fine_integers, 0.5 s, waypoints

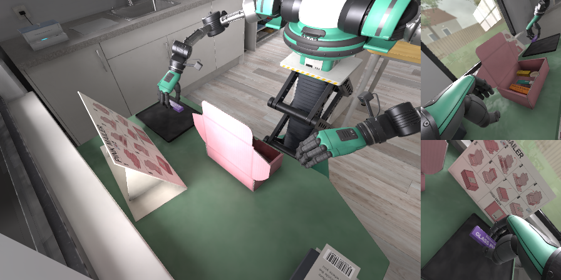R 573 -318 108, 0 -8 -100, 99 12 -1, 21, tips 16 29 124, 21 65 125, 4 64 126, -12 63 122, -27 61 109. L 491 248 151, 21 -33 -92, -75 54 -37, 40, tips 15 -19 124, 21 -74 126, 4 -74 125, -13 -75 121, -28 -76 109. Base. Camera 934 382 643, -43 -56 -71, -73 67 -9
57318,-31848,10830,20473,23122,-843,2072,1586,2851,12417,2056,6469,12524,440,6378,12558,-1229,6261,12180,-2710,6078,10914,49111,24790,15146,-13427,27196,-6176,4004,1476,-1921,12427,2077,-7410,12568,378,-7441,12500,-1286,-7476,12132,-2783,-7649,10936,0,0,0

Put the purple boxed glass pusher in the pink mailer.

50844,-16017,12912,13112,27874,-613,576,1510,4465,11919,2022,5484,12233,466,5791,12356,-1206,5995,12096,-2715,6072,10916,49086,24797,15143,-13427,27194,-6178,4003,1489,-1915,12429,2074,-7414,12566,381,-7445,12497,-1289,-7478,12130,-2785,-7592,10939,-13,6,5
